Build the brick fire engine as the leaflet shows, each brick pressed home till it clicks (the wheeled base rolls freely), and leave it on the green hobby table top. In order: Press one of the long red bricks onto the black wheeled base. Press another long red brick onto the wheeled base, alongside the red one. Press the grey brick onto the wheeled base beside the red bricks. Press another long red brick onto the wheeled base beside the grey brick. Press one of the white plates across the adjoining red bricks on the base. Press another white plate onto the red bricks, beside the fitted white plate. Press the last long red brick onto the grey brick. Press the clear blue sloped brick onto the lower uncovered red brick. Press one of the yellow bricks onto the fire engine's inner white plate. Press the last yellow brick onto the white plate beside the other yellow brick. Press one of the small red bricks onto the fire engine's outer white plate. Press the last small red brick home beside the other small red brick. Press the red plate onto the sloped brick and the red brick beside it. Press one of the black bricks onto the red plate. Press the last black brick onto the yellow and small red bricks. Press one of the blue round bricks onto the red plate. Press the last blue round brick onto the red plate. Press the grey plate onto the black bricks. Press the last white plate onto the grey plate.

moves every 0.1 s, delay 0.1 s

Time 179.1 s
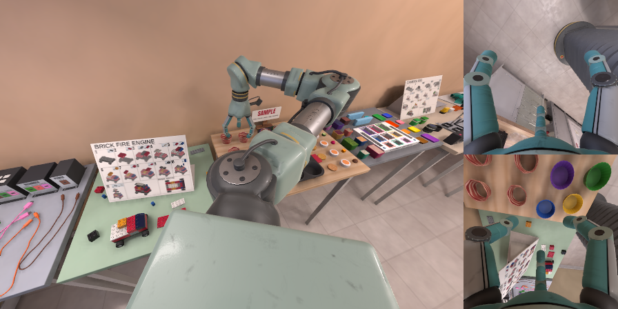C545 R508600388500600500495500400082t500451647i542524647m458524647e567544352 L422573141500600500491500600142t500582647i571459647m429459647e460544091 E420545

B494503485
hold
hold
hold
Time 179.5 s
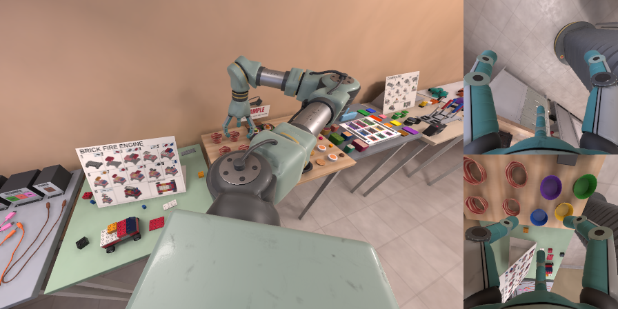C545 R508600388500600500495500400082t500451647i542524647m458524647e567544352 L422573141500600500491500600142t500582647i571459647m429459647e460544091 E420545

hold
hold
hold
E505500
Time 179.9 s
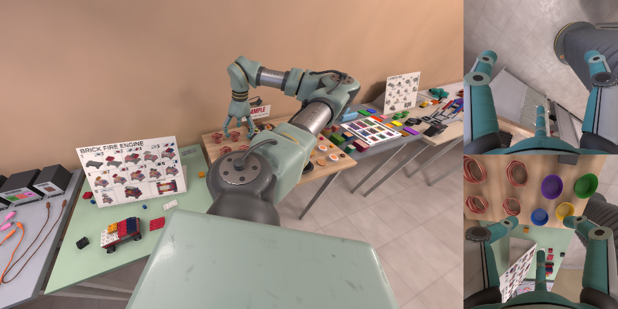C545 R508600388500600500495500400082t500451647i542524647m458524647e568544351 L422573141500600500491500600142t500582647i571459647m429459647e461544091 E420545

E525500
E557500
E593500
E621500
